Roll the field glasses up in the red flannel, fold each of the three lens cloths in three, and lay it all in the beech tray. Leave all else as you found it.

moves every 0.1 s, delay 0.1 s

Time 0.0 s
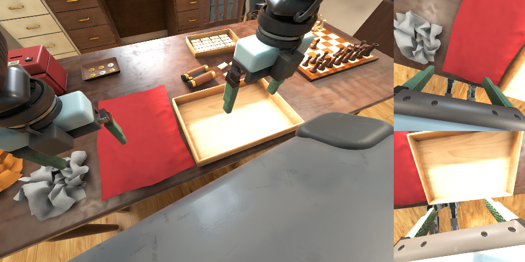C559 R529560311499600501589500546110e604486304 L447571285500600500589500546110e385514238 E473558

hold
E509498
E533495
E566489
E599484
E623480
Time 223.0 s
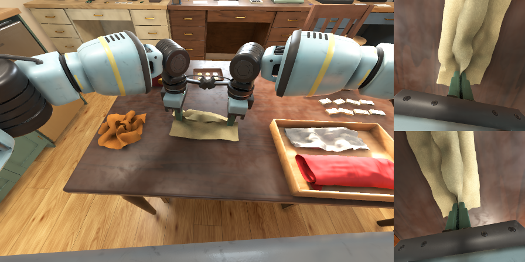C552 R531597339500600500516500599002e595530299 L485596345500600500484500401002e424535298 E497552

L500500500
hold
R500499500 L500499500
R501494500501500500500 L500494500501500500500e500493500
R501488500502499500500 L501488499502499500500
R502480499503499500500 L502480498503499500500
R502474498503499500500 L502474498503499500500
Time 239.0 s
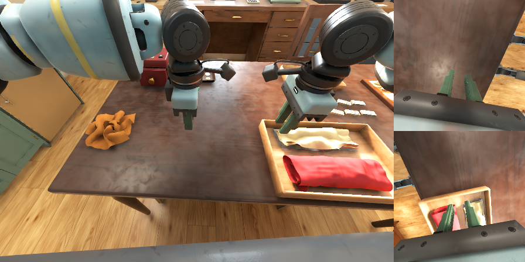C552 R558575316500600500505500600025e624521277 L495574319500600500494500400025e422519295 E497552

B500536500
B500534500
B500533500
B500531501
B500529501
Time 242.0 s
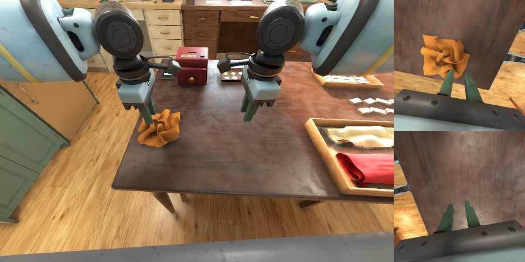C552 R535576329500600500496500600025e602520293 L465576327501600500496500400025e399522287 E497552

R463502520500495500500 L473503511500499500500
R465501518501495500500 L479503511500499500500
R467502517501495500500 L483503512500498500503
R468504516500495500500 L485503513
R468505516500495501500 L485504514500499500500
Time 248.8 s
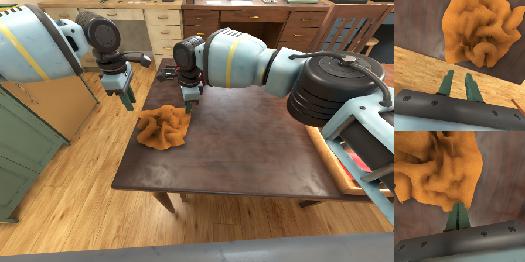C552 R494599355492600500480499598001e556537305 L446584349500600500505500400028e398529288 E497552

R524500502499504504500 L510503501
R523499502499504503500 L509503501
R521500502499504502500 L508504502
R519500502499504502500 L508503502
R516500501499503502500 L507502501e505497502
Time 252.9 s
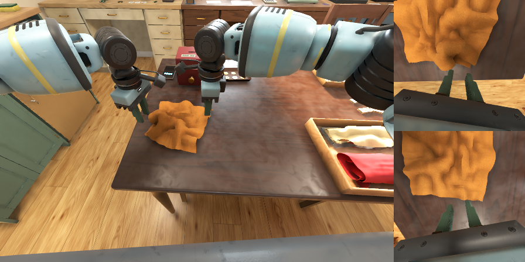C552 R510588343500600501504499600028e575525303 L457589338500600500468500405028e398530288 E497552

R492496469499508500500 L502502495500504500500
R492497471499508500500 L503502495500503500500
R492499473499507500500e501493499 L503502495500503500500e499501500
R490502476499508500500 L502502496500503500500e499497499
R488505478500510500500 L502501497500503500500e499498499
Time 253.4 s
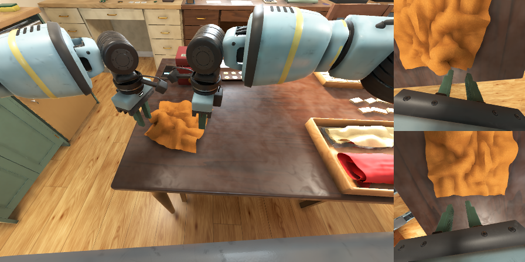C552 R506586328500600500517500599028e577522302 L458589335500600500463500407028e397530288 E497552

R487508480500511500500 L502501497
R488511481499511500500 L502503497500502500500
R489509485499509500500 L501500499500502500500
R492506490500506500500 L500500499
R496503494500503500500 L500500499500501500500
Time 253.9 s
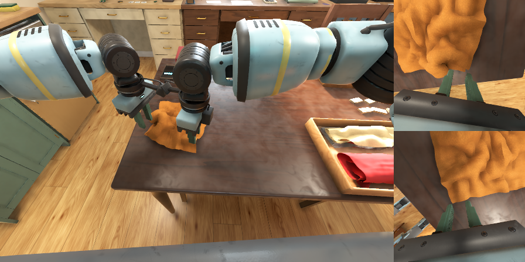C552 R499590319500600500535500594028e573522303 L459590334500600500459500409028e397530288 E497552

hold
hold
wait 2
R499503500500498500500 L501502500
R498505500500496500500 L501505500
R498509500500495500500 L501509500
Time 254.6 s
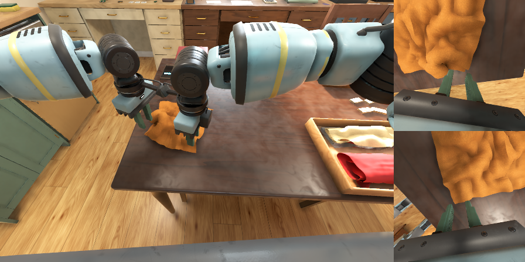C552 R498591318500600500536500593028e572523303 L459591334500600500458500409028e397530288 E497552

R498511500500493500500 L501512500
R498514500500493500500 L502514499
R497514500500493500500 L502515499
R498513500500494500500 L502513499
R498512499500495500500 L501511500
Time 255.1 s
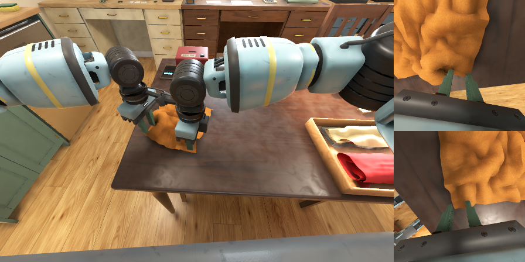C552 R497598318500600500524500597028e571527304 L460597333500600500459500409028e398534288 E497552

R499511499 L501510500
R500510500 L500510500
R500509501e499500500 L500508500
R500508500e499500500 L500507500
R500506500 L500506500
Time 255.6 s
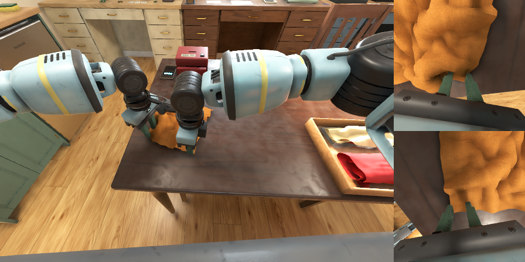C552 R497604318500600500520500598028e570530304 L460602333500600500459500409027e398537289 E497552

R500505500 L500505500
hold
hold
R500505500500500500496 L499505500499500500496
hold
L500505500500500500500
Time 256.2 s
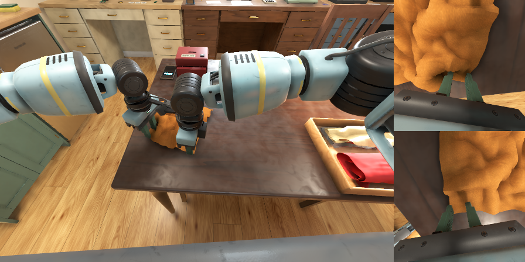C552 R497604318500600501520499598024e569530305 L460603334500600500459500409024e398537289 E497552

hold
R501505500499500500496 L500505500500500500496
hold
R501505500500500500496 L500505501500500500497
hold
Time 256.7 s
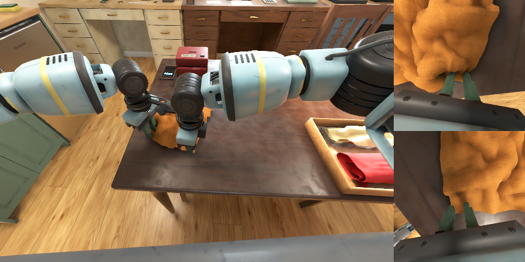C552 R497604318500600501520499598018e569530305 L460603334500600500459500409018e398537289 E497552

R501505500499500500496 L500505501500500500496
hold
hold
hold
R501505500500500500493 L500505500500500500493
R501505500500500500493 L500505500500500500493
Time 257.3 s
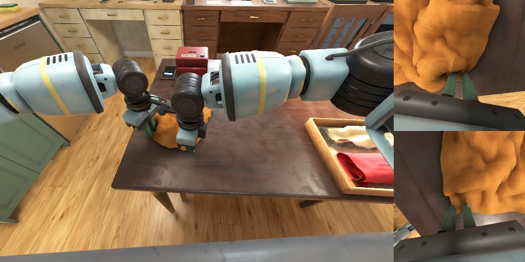C552 R497604318500600500520500598014e570530305 L460603334500600500459500409014e398537289 E497552

L499505501
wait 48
R501504500 L499504500
R501503500 L499503500e500497500
R500502500499500500495 L499501501
R500499500 L500499501
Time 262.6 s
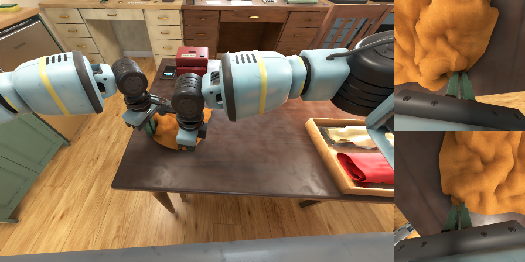C552 R497604318500600501520499598006e570530305 L460603334500600500459500409006e398537289 E497552

R500495500 L500495500500500500495
R501493500 L500493500
hold
hold
hold
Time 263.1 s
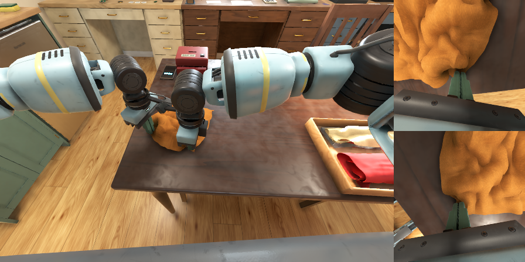C552 R497602318500600500520500598001e570529304 L460601334500600500459500409002e398535289 E497552

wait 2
R500496500 L501496500500499500500
R501491500501499500500 L501492499501498500500
R503485500 L501485499501498500500
R504480500501499500500 L501481498500497500500
R505477500501498500500 L502478498500496500500
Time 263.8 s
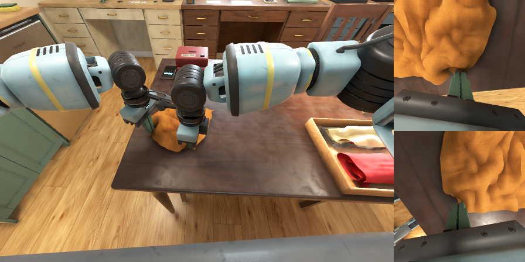C552 R498598318500600501519499598001e571527304 L460597333500600501461501408002e398534288 E497552

R505476501501498500500e507484496 L503477498501496500500
R506475500501498500500 L504476497501496500500e500484498
R507475499501497499500 L504475496501495500500
R509473499501497499500 L506473494501495500500
R511474497500497500500 L507474492501495500500
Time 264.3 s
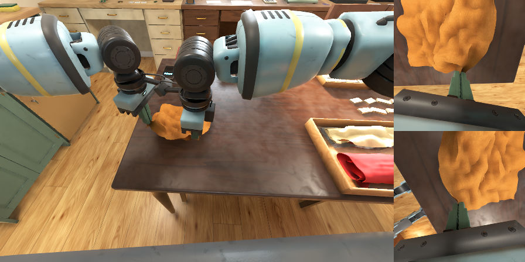C552 R501584318500600503514497599001e576518302 L462584331500600503469503405002e398526288 E497552

R512471497501497500500 L508471491501495500500
R512471496501497500500 L509471490501494500500
R512472496501497500500 L510471490501494500500
R513473496501497500500 L510473489501494499500e505483498
R513475497501497500500 L509475489501494500500e504483497
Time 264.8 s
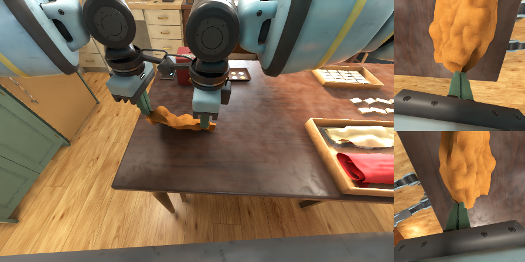C552 R507570316500600504509496599001e582513299 L466569327500600505478505403002e399520287 E497552

R513478496501497499500 L509477489501494500500e506484498
R513479497502498499500 L510479489501495499500
R512481497501498500500e511489492 L511481489501495499500
R513481497501497500500e512489491 L512481488501495500500
R515481497501497499500 L513481487501495500500
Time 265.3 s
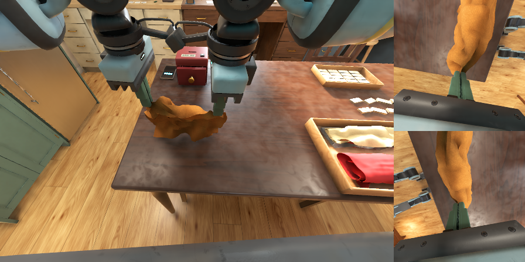C552 R515556314500600507504493600001e590505294 L472556320500600507489507401002e402510285 E497552

R515482496501497500500 L513481486501495499500
R514483496501497500500 L512482486501495499500
R514484497501498499500 L512484486501495500500
R513485497501498499500 L512485487501496500500
R512487497501498500500 L511488489500496500500
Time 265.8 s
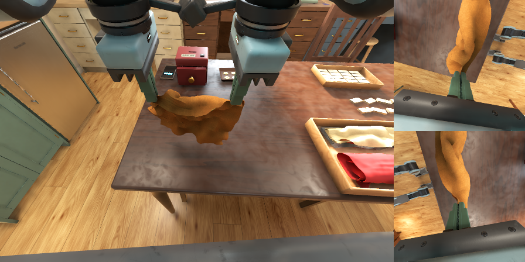C552 R522547312500600509499491600001e597503289 L479546312500600510499510400002e407504285 E497552

R510490498501498500500 L509490491500496499500
R507493499 L506493493501497499500
R503496499500499500500 L503496495501498500500
R501498500 L502498498
R501499500 L501499500
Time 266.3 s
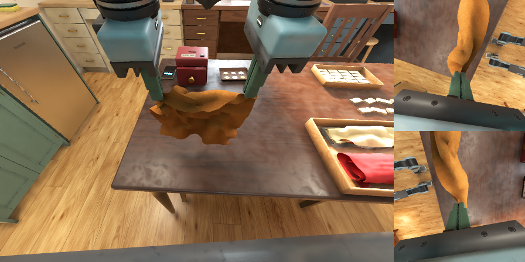C552 R526543311500599510496490599001e600502288 L482542308500599511504511401002e409501284 E497552

hold
hold
hold
hold
hold
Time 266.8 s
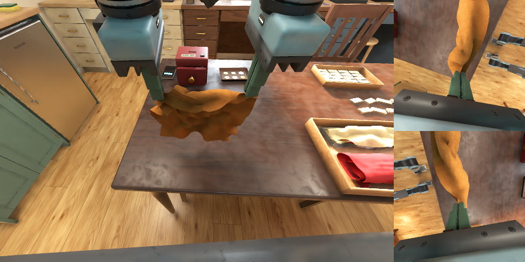C552 R526542311499599510496490599001e600502288 L482542308499599510504510401002e409501284 E497552

hold
hold
hold
hold
hold
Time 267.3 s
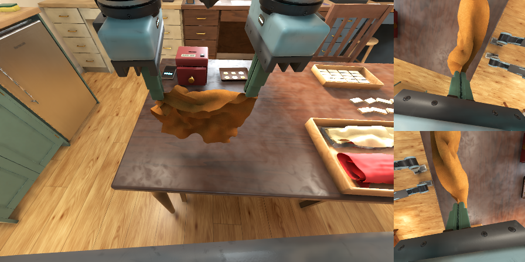C552 R526542311500599510496490599001e600502288 L482542308499599510504510401002e409501284 E497552

hold
hold
hold
hold
hold
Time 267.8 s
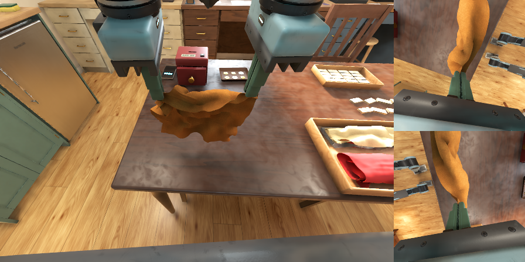C552 R526542311500599510496490599001e600502288 L482542308499599510504510401002e409501284 E497552

hold
hold
hold
R501502499498500500500 L500502498498500500500
R501504497496500500500 L500504496495500500500
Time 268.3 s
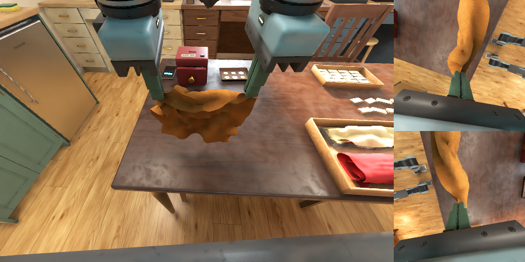C552 R526543311500600510496490599001e600502288 L482542308499599510504510401002e409501284 E497552

R502506494492500499500 L500508494492500499500e500504502
R504508492489500499500 L500511492489500499500
R504510490487500499500e501506503 L500514490487500499500
R504512489486500499500 L500516489486500499500
R504512489487500499500 L500516489487500500500
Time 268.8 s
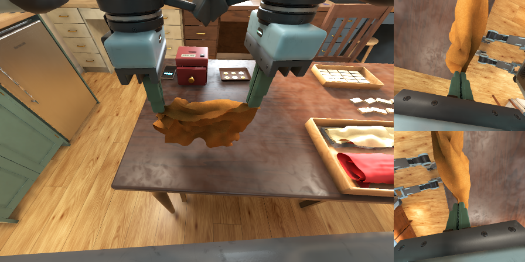C552 R528548306501599489496511599001e600506290 L482549303501599489504489401002e409506287 E497552

R504513491488500500500 L500516491488500500500
R503512493491500500500 L500515493491500500500
R502511496494500500500 L500514495493500500500
R501510499 L499511499
R500509503499500500500 L499509503
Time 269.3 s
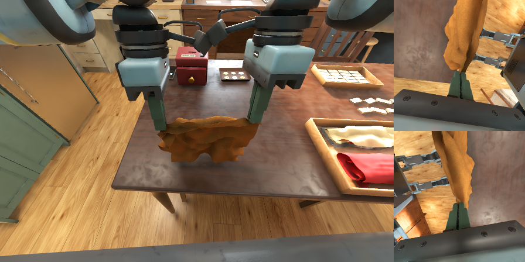C552 R530553303501597475496525597001e600510291 L482556300501597474504474404002e409512289 E497552

R500509506 L500508507
R500509509 L500509509
R500508513501500500500 L499509512501500500500
R499507516e495502503 L499508516
R499508518501500500500e494501503 L499508519501500500500e504502502
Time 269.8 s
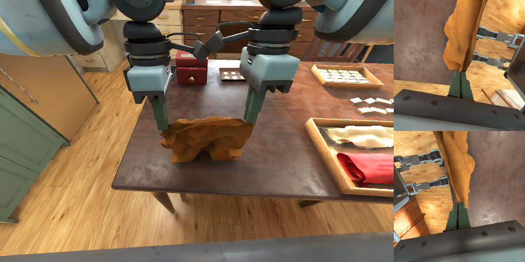C552 R530558308501597475496525597001e600514293 L482561305501597475504475403002e410515291 E497552

R499509520 L499509520501500500500
R499510522503500500500 L499509522503500500500
R500513523505500500500 L499512523505500500500
R500515524507500500500 L499513524507500500500
R499516525508500500500 L499514524508500501500
